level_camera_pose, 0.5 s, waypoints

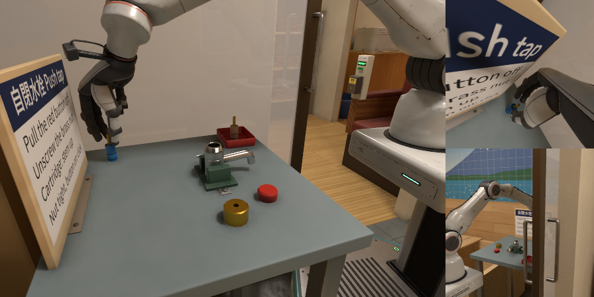R -288 228 609, 1 100 0, -78 1 62, 32, tips 22 41 177, 34 94 177, 9 94 177, -14 57 93, -30 56 84. Base. Camera 297, 0 40 92, 100 1 0
R428557402501600500422501562032t500500500i500500500m500500500r500500500l500500500 B500500500

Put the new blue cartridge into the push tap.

R428563402501600500422501562016t500511497i500495499m500494499r500501495l501501497
